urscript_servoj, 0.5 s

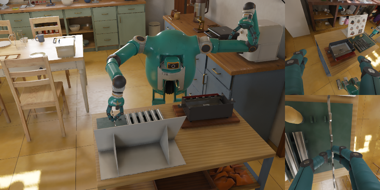R joints 88 49 -64 51 73 -93 94, 636 -344 90, 6 -20 -98, 27 -94 21, 0, tips 0 -9 145, 12 6 146, -12 6 146. L joints 4 85 82 117 -66 108 -64, 270 420 430, 72 -26 -65, -24 -96 12, 126, tips 0 75 145, 12 -74 147, -12 -74 147. Torso joints 470. Base. Camera 1813 -82 940, -86 -7 -51, -6 100 -3
servoj([1.5443, 0.8487, -1.1111, 0.8939, 1.2733, -1.6267, 1.6417]) # right
rq_move(255) # right
set_thumb([0.000, -0.009, 0.145]) # right
set_index([0.012, 0.006, 0.146]) # right
set_middle([-0.012, 0.006, 0.146]) # right
servoj([0.0733, 1.4800, 1.4369, 2.0453, -1.1600, 1.8922, -1.1133]) # left
rq_move(0) # left
set_thumb([0.000, 0.075, 0.145]) # left
set_index([0.012, -0.074, 0.147]) # left
set_middle([-0.012, -0.074, 0.147]) # left
set_torso([0.470])
set_base([0.000, 0.000, 0.0000])

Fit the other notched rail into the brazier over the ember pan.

servoj([1.5948, 0.8796, -1.1308, 1.1145, 1.3080, -1.6612, 1.6464]) # right
set_thumb([0.000, 0.015, 0.131]) # right
set_index([0.012, -0.011, 0.137]) # right
set_middle([-0.012, -0.011, 0.137]) # right
servoj([0.0727, 1.4788, 1.4356, 2.0452, -1.1608, 1.8918, -1.1146]) # left
set_base([0.000, 0.000, -0.0002])
